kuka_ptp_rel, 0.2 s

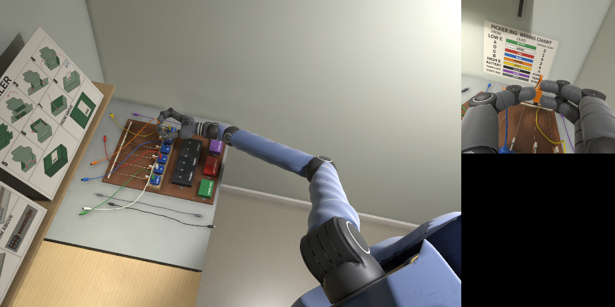R joints -45 33 54 73 -4 27 130, 218 -1142 204, 83 -55 -6, -53 -82 19, 6, tips 0 -15 159, 15 12 160, -15 14 161. Torso joints 932. Base. Camera 505 -137 1557, -32 -45 -83, -90 42 12

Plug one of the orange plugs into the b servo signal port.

PTP_REL {A1 1.05, A2 -0.87, A3 -1.78, A4 -4.09, A5 1.92, A6 3.09, A7 -2.07}
GRIP(0.0)
